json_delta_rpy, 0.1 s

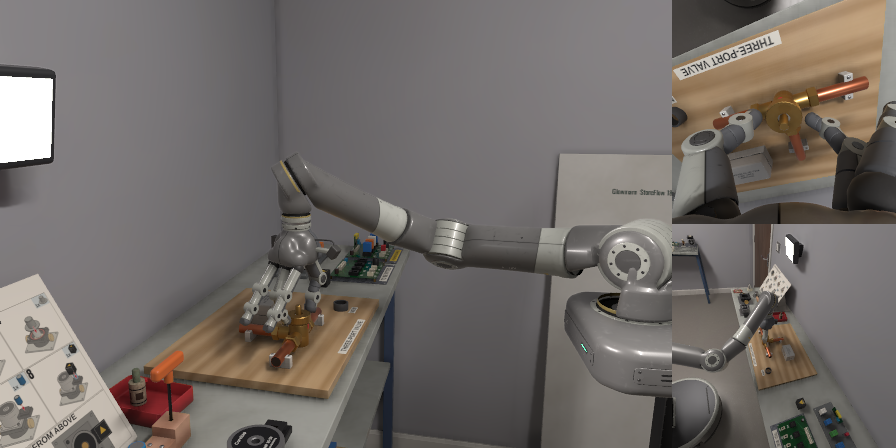R 703 -27 959, 0 0 -100, 44 90 0, 59, tips 0 -42 175, 30 125 157, 0 40 178, -30 125 157. Base. Camera 443 1036 1379, 16 -96 -21, -99 -16 -1

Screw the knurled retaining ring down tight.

{"arm": {"grip": 0.33, "middle": {"middle_x": 0.0, "middle_y": -1.0, "middle_z": 0.0}}}
